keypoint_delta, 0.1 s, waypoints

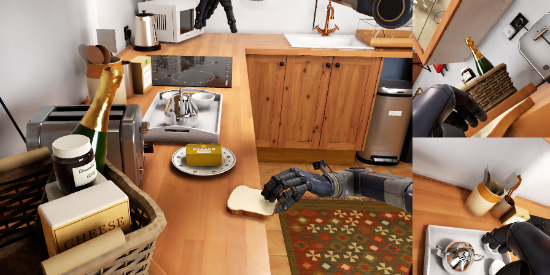R 26 157 1015, -1 100 -2, -80 1 60, 96, tips 15 -12 123, 21 106 124, 4 106 125, -13 107 122, -28 104 102. L 163 512 717, -80 53 -29, 50 85 18, 45, tips 15 -17 125, 21 -77 126, 4 -78 125, -12 -79 122, -28 -82 109. Camera 519, 0 43 90, 100 -1 0

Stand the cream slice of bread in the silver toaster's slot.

R500500500500500500500500500 L502513503479467478502477484t500494499i500505500m500505499r500508500l500508500
